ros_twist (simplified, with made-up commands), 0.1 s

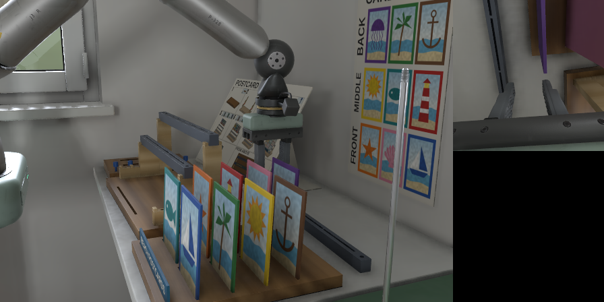R 615 -205 110, 0 0 -100, -100 1 0, 40. Base. Camera 226 -974 348, 35 91 -22, 93 -35 0

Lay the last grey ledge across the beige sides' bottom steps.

twist: {linear: {x: 0.036, y: -0.019, z: 0.015}, angular: {x: 0.00, y: 0.00, z: 0.00}}
gripper: {position: 0.040}
cmd_vel: {linear: {x: 0.000, y: 0.000}, angular: {z: 0.00}}
